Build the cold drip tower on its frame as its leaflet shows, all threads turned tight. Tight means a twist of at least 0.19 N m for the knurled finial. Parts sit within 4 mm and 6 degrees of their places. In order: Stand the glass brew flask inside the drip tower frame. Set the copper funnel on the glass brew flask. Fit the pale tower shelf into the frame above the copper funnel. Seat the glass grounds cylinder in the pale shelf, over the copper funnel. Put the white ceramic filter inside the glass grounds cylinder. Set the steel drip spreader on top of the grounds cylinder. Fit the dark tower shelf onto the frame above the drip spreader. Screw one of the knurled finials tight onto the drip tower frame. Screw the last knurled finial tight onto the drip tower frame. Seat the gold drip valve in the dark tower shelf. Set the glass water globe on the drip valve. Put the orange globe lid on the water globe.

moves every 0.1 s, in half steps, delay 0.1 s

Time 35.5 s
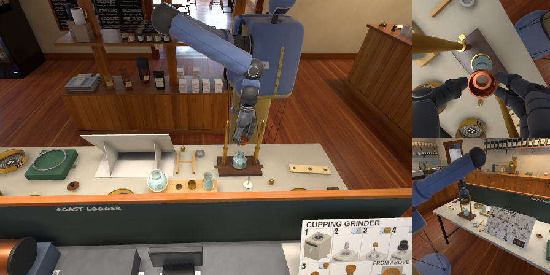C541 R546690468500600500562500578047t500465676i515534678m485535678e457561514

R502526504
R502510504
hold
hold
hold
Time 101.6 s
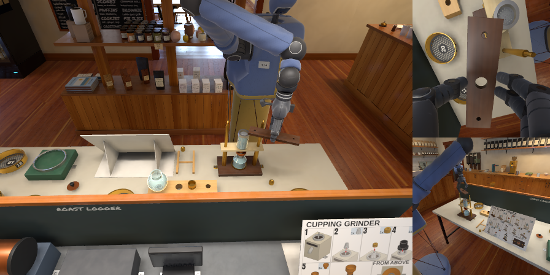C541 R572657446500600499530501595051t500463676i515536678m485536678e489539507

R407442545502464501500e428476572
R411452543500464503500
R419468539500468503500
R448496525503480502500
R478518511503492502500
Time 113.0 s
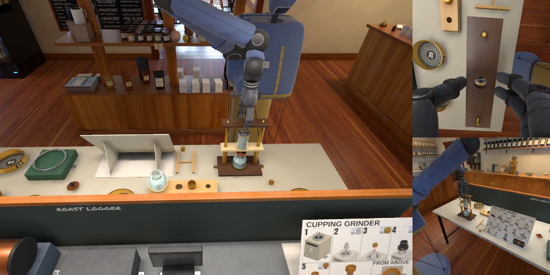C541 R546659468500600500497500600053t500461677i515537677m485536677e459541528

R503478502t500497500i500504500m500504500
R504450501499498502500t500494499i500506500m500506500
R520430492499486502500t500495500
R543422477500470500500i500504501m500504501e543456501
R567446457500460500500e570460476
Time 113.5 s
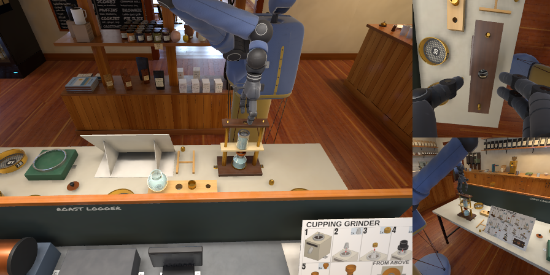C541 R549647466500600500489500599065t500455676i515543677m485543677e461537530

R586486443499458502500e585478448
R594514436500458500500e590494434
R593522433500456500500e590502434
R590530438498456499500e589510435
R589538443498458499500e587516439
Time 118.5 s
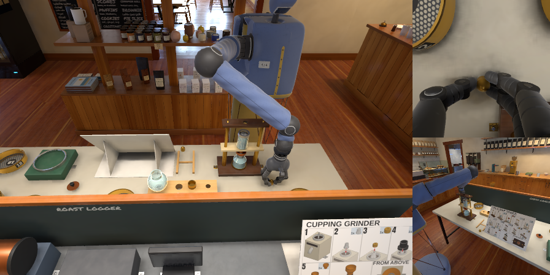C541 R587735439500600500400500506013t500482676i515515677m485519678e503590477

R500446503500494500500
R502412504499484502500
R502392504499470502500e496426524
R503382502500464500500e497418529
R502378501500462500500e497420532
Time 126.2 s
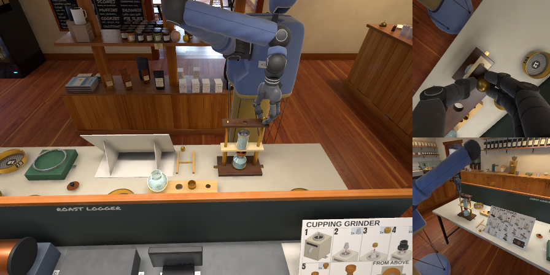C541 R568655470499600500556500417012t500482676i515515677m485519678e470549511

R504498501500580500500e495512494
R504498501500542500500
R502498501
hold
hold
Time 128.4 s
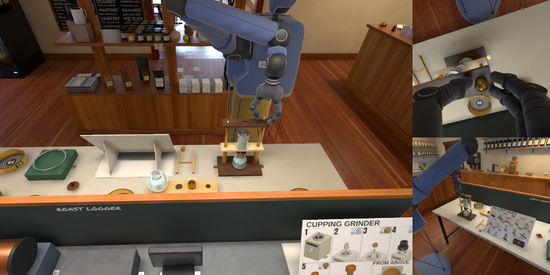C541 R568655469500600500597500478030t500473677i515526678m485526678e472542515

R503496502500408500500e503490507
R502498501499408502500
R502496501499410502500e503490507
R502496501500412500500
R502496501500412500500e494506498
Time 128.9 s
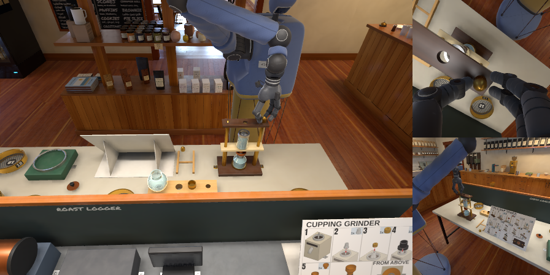C541 R568655469499600500579500561030t500473677i515526678m485526678e474538517

R503498502500410500500
R503498502500408500500
R503496502500408500500e501490508
R502496504498410499500
R502496504499410502500e504486508
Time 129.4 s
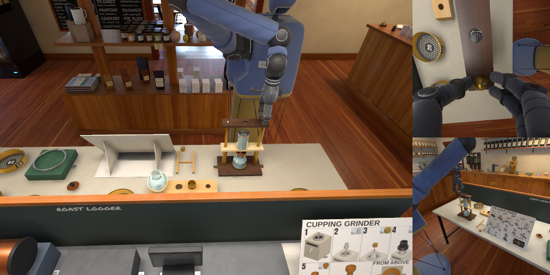C541 R568655469500600500504500600030t500473677i515526678m485526678e475537518

R500496503499408502500
R502496501500408500500e504488508
R502498501500408500500
R503496502500410500500e505490506
R503498502500408500500
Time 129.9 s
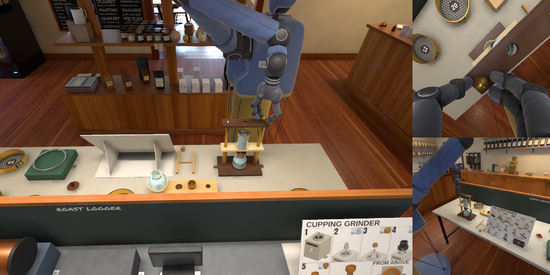C541 R568654469500600500426500567030t500473677i515526678m485526678e477533520

R502496501500408500500e506488509
R500496503500408500500
R502496504500410500500e506488509
R502498501500408500500
R502496501498408499500e509486509
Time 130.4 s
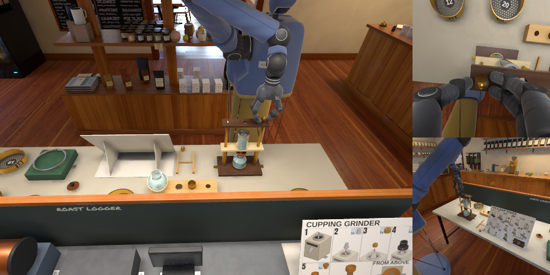C541 R568654469500600500401500484030t500473677i515526678m485526678e480528523

R502496501500406500500
R503496502500406500500
R503498502500404500500e509488509
R500498503500414500500
R502496504500448500500
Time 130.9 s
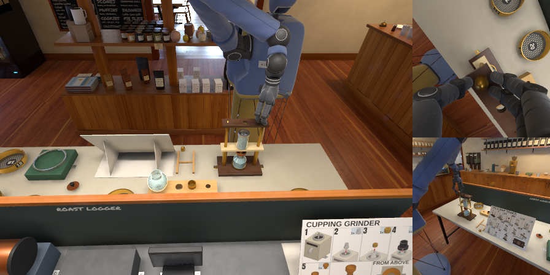C541 R568654468500600500452500413030t500473677i515526678m485526678e483524525

hold
hold
R502498501t500501500
R502498501497502500500t500505500i500496500m500496500e492510494
R503498502497504500500e485518490
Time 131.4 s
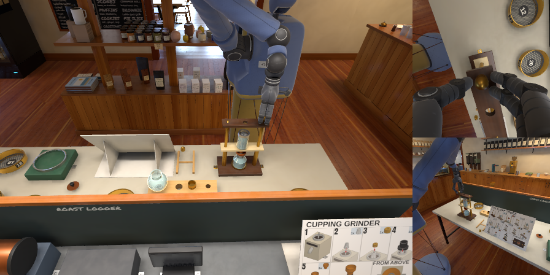C541 R568654469500600500473500404030t500473677i515526678m485526678e483523526

R502498504500506500500t500505500m500496500e483524486
Rt500500499i500496500m500496500e486522485
R502496501500504500500t500499500i500496500m500496500
R502496501500506500500m500496501
R503498502i500496500m500496500
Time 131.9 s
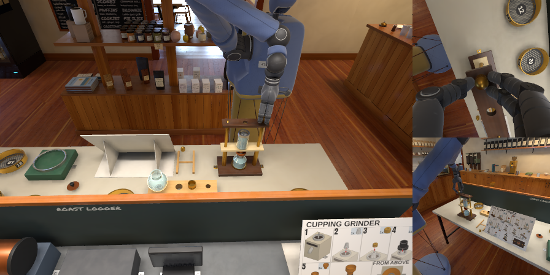C541 R568654469500600500469500405022t500476676i515520678m485520678e480526524

R503498502500504500500i500496500m500495500
R503498502500506500500m500494500
R503498502500512500500i500496501m500499500
R502496504500542500500i500499501
R502498504500576500500t500508497i500496498m500494497
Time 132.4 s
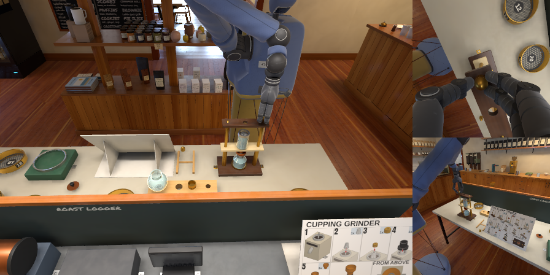C541 R568654468500600500462500407018t500475677i515516678m485516679e480527524

R500498503500592500500t500514495i500492496m500488495e488520489
R500498503500596500500t500519492i500487493m500483493
R502496504500596500500i500487495e491518489
R503496502500594500500t500518493
R503496502500596500500e491518489
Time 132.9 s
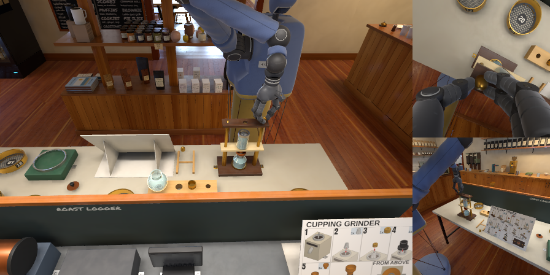C541 R568654468500600500406500466014t500478676i515514677m485515678e477531521

R502496504500596500500
R502496504500594500500e491518491
R503496502500594500500
R503496502500594500500e490518490
R502496504500596500500
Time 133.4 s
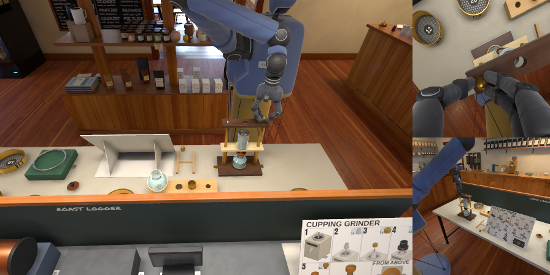C541 R568654468500600500416500554014t500478676i515514677m485515678e475536519

R502496504500594500500e491516491
R503496502500590500500e493510495
R503496502500588500500e500500500
R503496502500592500500
R503496502500594500500e492512494
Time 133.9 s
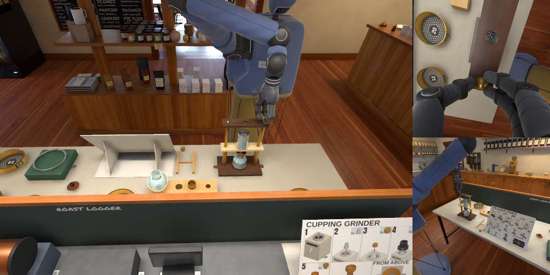C541 R568654468500600500489500599014t500478676i515514677m485515678e474538517

R503496502500594500500
R503496502500596500500e493516493
R503496502500594500500
R503496502500594500500e490518493
R503496502500596500500
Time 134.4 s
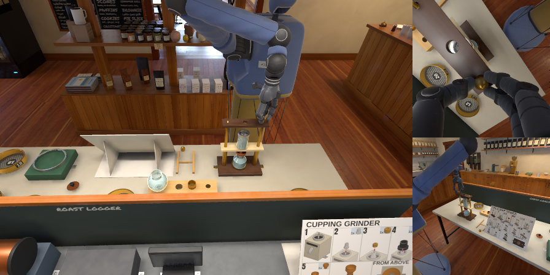C541 R568654469500600500572500569014t500478676i515514677m485515678e473541515

R503496502500596500500e493516493
R503496502500594500500
R503496502500594500500e493514493
R502496501500596500500
R503496502500596500500e492516494
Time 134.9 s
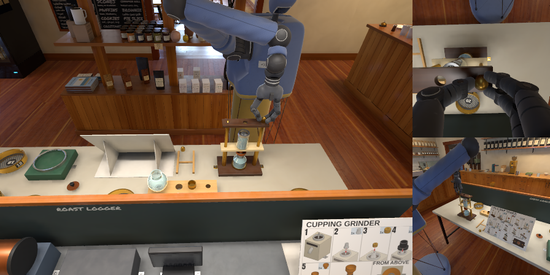C541 R568655469500600500599500485014t500478676i515514677m485515678e471545514

R502496501500594500500
R502496501500594500500e495514494
R502496501500596500500
R502496501499596502500e492514494
R502496501500580500500
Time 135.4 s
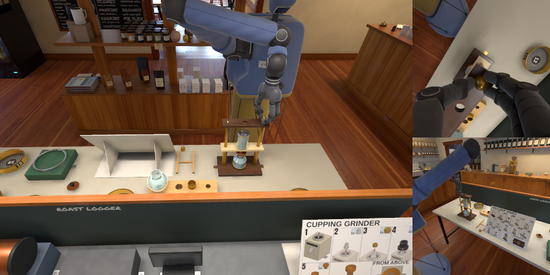C541 R568655469500600500548500412014t500478676i515514677m485515678e470548512

R503496502500542500500
hold
hold
Rt500515494i500490496m500488495e500490507
R502496501500496500500t500507498i500496498m500495498e504480512
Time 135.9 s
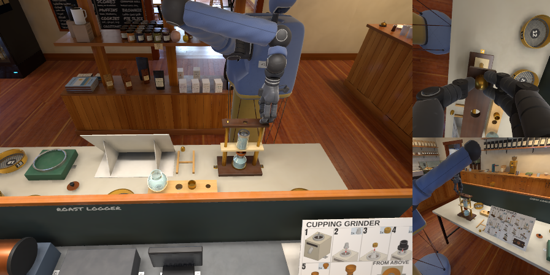C541 R568655469500600500513500401014t500478676i515514677m485515678e470550511

Rt500499500i500501500m500501500e505482511
R502496501499490502500t500498500i500502500m500502500e503484510
R500498503499458502500t500497500i500503500m500503500e501488508
R502496504500424500500t500497500i500504500m500504500
R502496504500410500500t500495500i500510500m500509500e500492507
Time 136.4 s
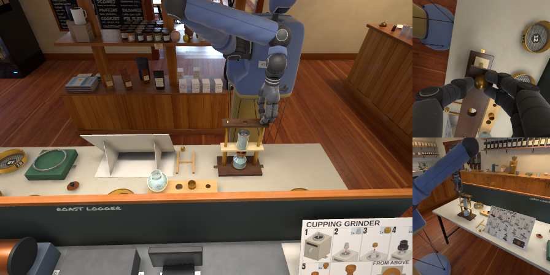C541 R568655468499600500529500404019t500475676i515516678m485517678e472544514

R500498503500410500500i500508500
R503498502500410500500t500499500e503490507
R503498502500408500500t500502500
R502496504499408502500e504490505
R503496502499408502500
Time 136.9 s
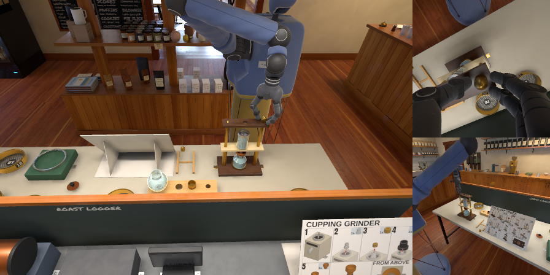C541 R568654468500600500592500461031t500472676i515525678m485525678e473541516

R503496502500408500500e503490507
R502498501500408500500
R500498503500410500500
R502496504500412500500
R503496502500410500500
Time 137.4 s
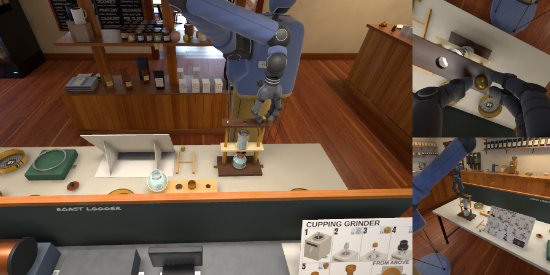C541 R568654469500600500588500547030t500473676i515525678m485525678e474538517

R503498502499408502500
R502498501499406502500e502492504
R500498503500404500500
R502496504500404500500e503488510
R503496502500404500500
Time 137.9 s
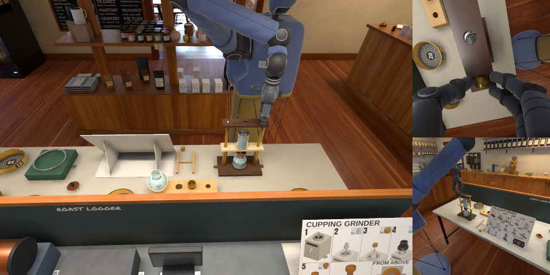C541 R568654468500600500519500598030t500473676i515525678m485525678e475536518

R503496502500404500500e507488507
R502498504500404500500
R502498504500404500500e504488508
R502498501500404500500
R502496501498404499500e506486509
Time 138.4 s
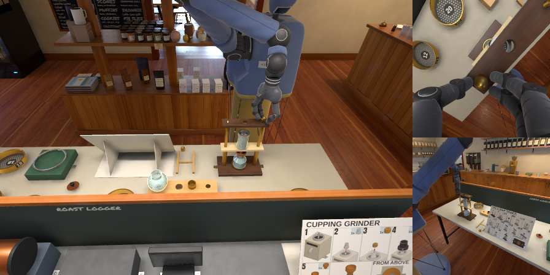C541 R568655469500600501433499574030t500473676i515525678m485526678e478531521

R502498501498406499500
R502496504499406502500
R503496502499404502500e510486510
R503498502500404500500
R502498504500406500500e506488509
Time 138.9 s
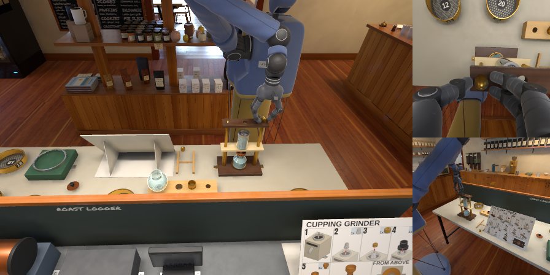C541 R568654468500600500400499490030t500473676i515525678m485526678e481526524

R500496503500404500500
R500496503500404500500e510486510
R503498502500406500500
R503498502500410500500
R503496502500442500500e507492505
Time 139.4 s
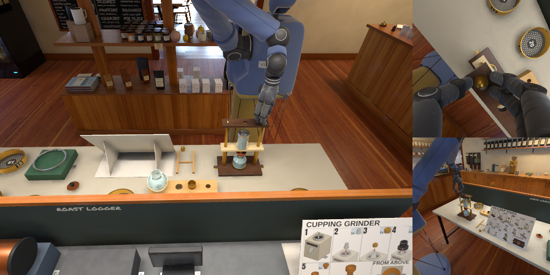C541 R568654469500600500447500415030t500473676i515525678m485526678e484522527

R500496503500480500500
hold
hold
Rt500503500i500497500m500497500e491512491
R503498502500504500500t500504500i500496500m500495500e486518488
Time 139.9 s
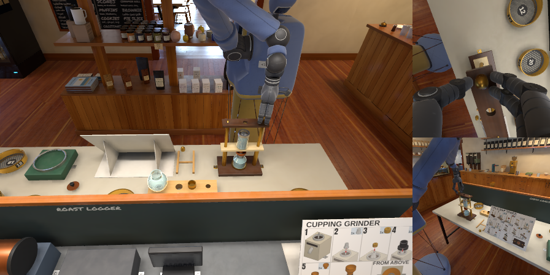C541 R568654469500600500471500404030t500473676i515525678m485526678e485520528

R502498501500506500500t500504500e490514490
R502498501499504502500t500504500i500496500m500495500e495508494
R503496502499504502500t500499500i500496500m500495500e496506495
R503498502500504500500i500496500m500495500e497504498
R503498502500504500500t500499500i500496500m500495500e497504498
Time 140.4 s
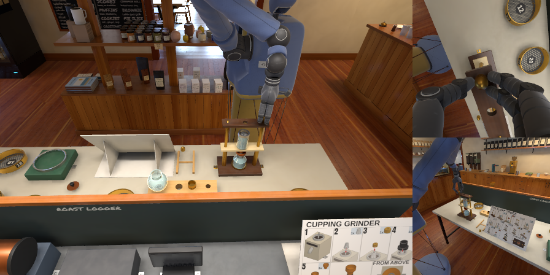C541 R568654469500600500468500405021t500477677i515520678m485519678e484523526

R502498504500506500500i500496500m500495500e495504497
Ri500496500m500500499
R502498504500510500500i500499500m500500499
R502498504500544500500t500506498i500497499m500495498
R502498504500578500500t500513496i500492497m500489497
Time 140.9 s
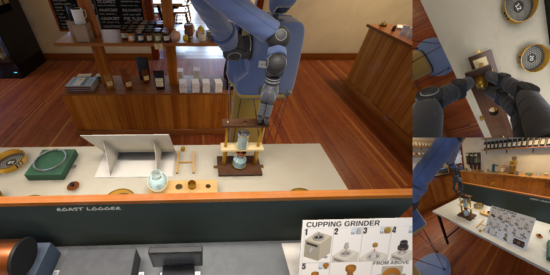C541 R568654469500600500462500408019t500475677i515516678m485517678e483523526

R500498503500592500500t500518493i500487495m500484495e488518489
R502496501500594500500t500517493i500486494m500485494
R503498502500596500500t500518492m500485494
R503498502500596500500t500518493e488520489
R502496504500594500500i500487495
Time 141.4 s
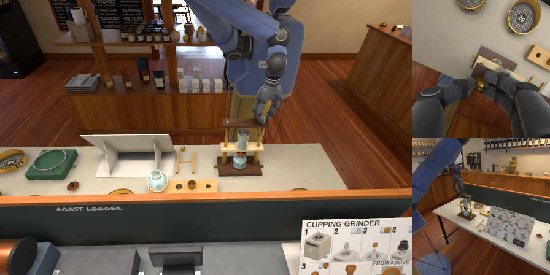C541 R568654469500600500406500467014t500478676i515514677m485514678e480528523

R502496504500594500500
R502496504500594500500e488516489
R502496504500594500500
R503496502500596500500e491518489
R503496502500596500500
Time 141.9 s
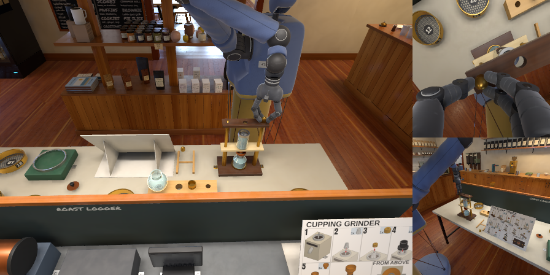C541 R568654469500600500416500554014t500478676i515514677m485514678e477532521

R502496504500594500500e490518490
R502496504500594500500
R502496504500594500500e491518491
R503496502500594500500
R503496502500594500500e492518490
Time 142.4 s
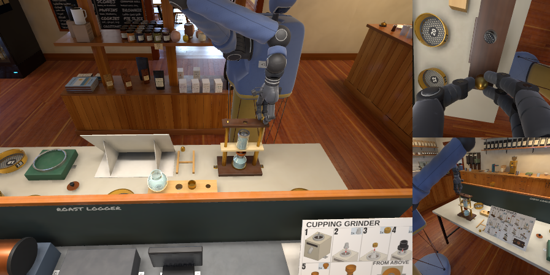C541 R568655469500600500492500600014t500478676i515514677m485514678e475536518

R503496502500594500500
R503496502500594500500e491516491
R502496504500594500500
R502496504500594500500e493516493
R503496502500596500500
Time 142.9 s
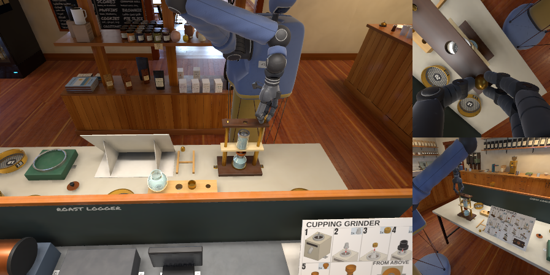C541 R568655469500600500574500567014t500478676i515514677m485514678e473540516

R503496502500594500500e493516493
R502496504500594500500
R503496502500594500500e491516491
R503496502500594500500
R502496504500596500500e493516493
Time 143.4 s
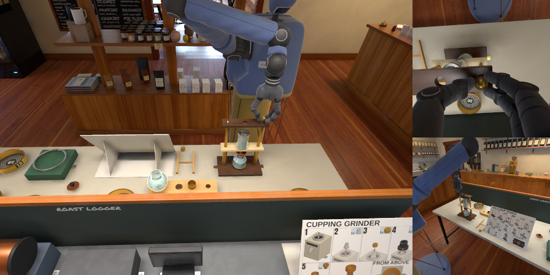C541 R568655469500600500598500482014t500478676i515514677m485514678e472543514

R503496502500594500500
R503496502500594500500e492516494
R500496503500596500500
R502496504500596500500e492514494
R503496502500572500500
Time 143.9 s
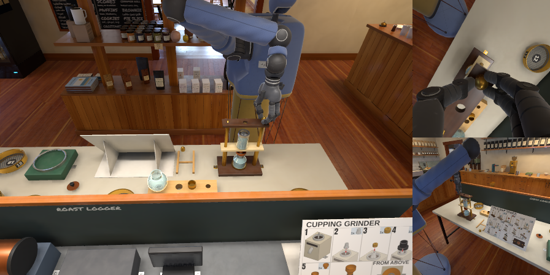C541 R568655469500600500546500411014t500478676i515514678m485514678e470547512

R503496502500534500500
hold
hold
hold
hold
R502496504500498500500t500509497i500494498m500492498e500492507
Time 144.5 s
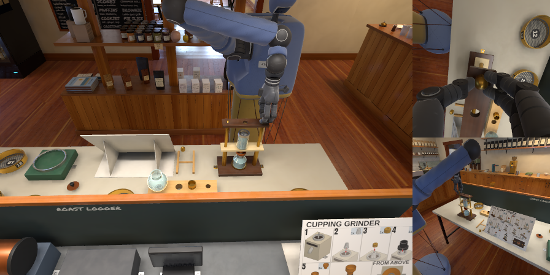C541 R568655469500600500514500401014t500478676i515514677m485514678e470548512

R502496504500496500500t500501500i500499500m500499500e502484511
R503496502500496500500t500498500i500501500m500501500e502484511
R502498501500490500500t500497500i500502500m500503500e503486510
R502498504500458500500t500497499i500504499m500504499e501488508
R502498504500422500500t500495500i500509500m500510500
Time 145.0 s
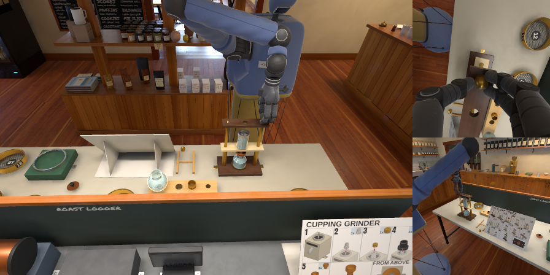C541 R568655468500600500519500402018t500476676i515516678m485516678e472544514

R502498501500408500500i500510500m500510500e501492506
R502498501500406500500t500499500i500507500m500507500
R502496504500406500500t500501500i500503500e503490507
R502496504499408502500
R503496502497408500500e504488508
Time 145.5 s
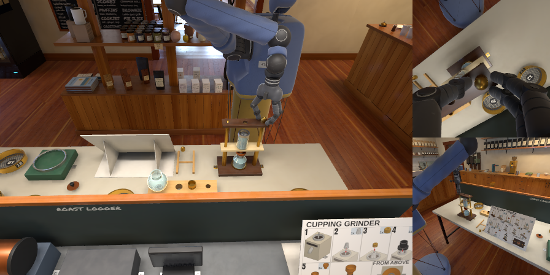C541 R568655469500600500586500448031t500472676i515526678m485526678e473540516

R503498502500406500500m500499500
R500498503500408500500
R502498501500412500500
R502496501500412500500
R503496502500410500500
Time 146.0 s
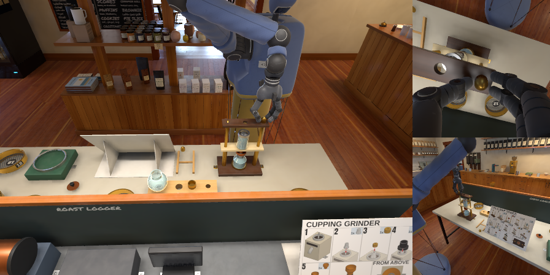C541 R568655469500600500594500534030t500473676i515526678m485525678e474538517

R502498504499408502500
R502498504499406502500e505488506
R503498502500408500500
R503496502500408500500e504488508
R502496501500406500500
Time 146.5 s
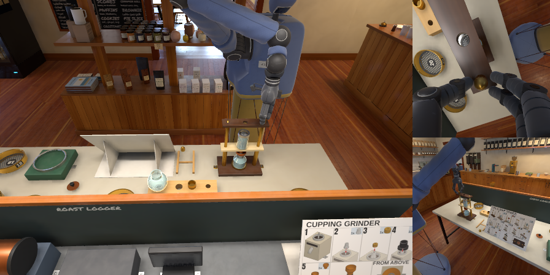C541 R568655469500600500533500594030t500473676i515526678m485525678e476535519

R500496503500406500500e506488509
R502498504500408500500
R503498502500406500500e507488507
R502498501498408499500
R503496502498440499500
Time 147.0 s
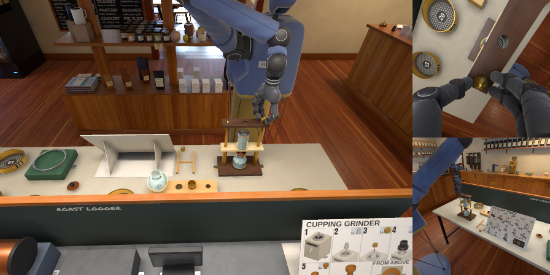C541 R568655469500600501446499584030t500473676i515526678m485525678e478530521

R500498503499476502500
hold
R503498502
hold
hold
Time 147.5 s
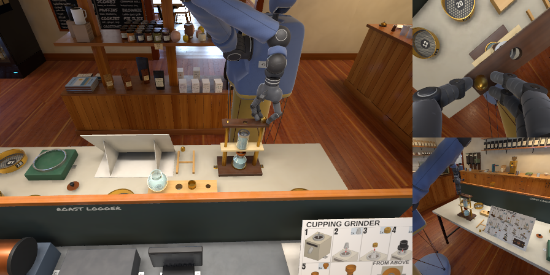C541 R568655468499600500425500566030t500473676i515526678m485525678e479529522

R502496504500502500500t500504500i500496500m500496500
R503496502500504500500e487518491
R503498502500506500500t500504500i500496500m500496500e481528485
Rt500504500i500496500m500496500e483526486
R502498501500504500500t500499500i500496500m500496500
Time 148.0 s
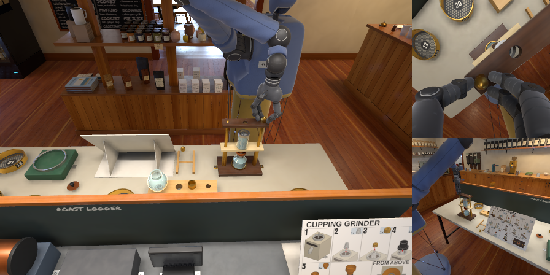C541 R568655469500600500427500568023t500476676i515522678m485521678e477532520

R502498504500506500500i500496500m500496500
R502496504i500496500m500496500
R503496502500504500500i500496500m500496500
R503498502500506500500i500496500m500496500
R503498502500510500500i500501500m500501500
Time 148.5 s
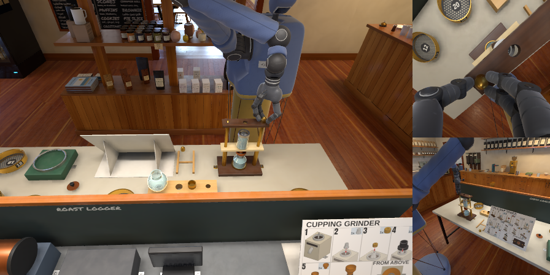C541 R568655469500600500430500572019t500475676i515517678m485517678e476534520

R503498502500542500500t500510497i500493497m500493497
R503498502500576500500t500520492i500486494m500486494e491514491
R502498501500590500500t500526488i500480491m500479491
R502496504500592500500
R502496504500592500500t500524489i500480491e493516493
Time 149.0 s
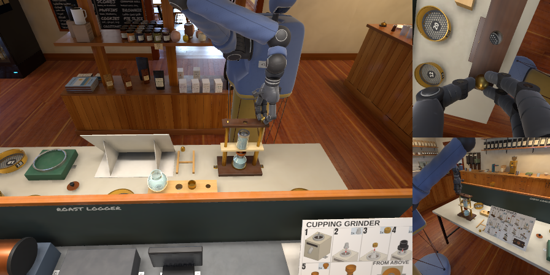C541 R568655468500600500481500598013t500479675i515515677m485514677e475536518

R502496504500592500500i500481492
R502496504500592500500e496510495
R502496504500590500500e502498501
R502496504500590500500
R502496504500592500500e493514493
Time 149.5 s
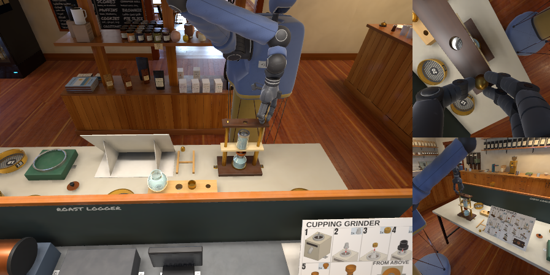C541 R568655468500600500563500577013t500479675i515514677m485514677e474538517

R502496504500594500500
R502496504500592500500e494516491
R503496502500592500500
R503496502500588500500e493516493
R502496504500556500500
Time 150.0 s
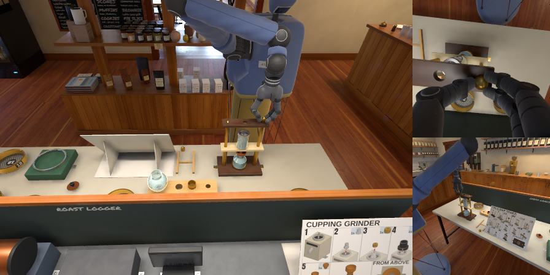C541 R568655468500600500600500499013t500479675i515514677m485514677e472541515

R504496505500522500500
hold
hold
Rt500520492i500485494m500485494
R503496502500498500500t500508497i500494498m500494498
Rt500499500i500501500m500501500
